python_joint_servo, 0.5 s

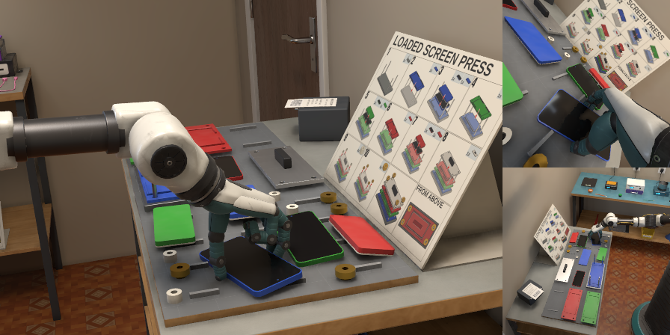R joints 21 47 55 53 -46 -19, 477 -637 889, 6 -4 -100, 98 -19 7, 72, tips 16 -1 124, 24 86 125, 6 86 125, -10 40 59, -21 40 54. Torso joints 442. Base. Camera -129 -1319 1327, 64 70 -32, 72 -69 -7
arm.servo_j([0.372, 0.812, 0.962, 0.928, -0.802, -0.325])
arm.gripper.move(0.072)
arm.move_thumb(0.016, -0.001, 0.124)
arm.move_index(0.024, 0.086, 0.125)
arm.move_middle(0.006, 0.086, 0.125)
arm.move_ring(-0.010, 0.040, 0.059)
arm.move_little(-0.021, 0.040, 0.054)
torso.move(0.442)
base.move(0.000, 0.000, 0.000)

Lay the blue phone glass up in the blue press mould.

arm.servo_j([0.322, 0.854, 1.063, 0.930, -0.827, -0.246])
arm.gripper.move(0.056)
arm.move_thumb(0.015, 0.014, 0.125)
arm.move_index(0.023, 0.082, 0.125)
arm.move_middle(0.006, 0.082, 0.125)
arm.move_ring(-0.011, 0.042, 0.056)
arm.move_little(-0.021, 0.041, 0.052)
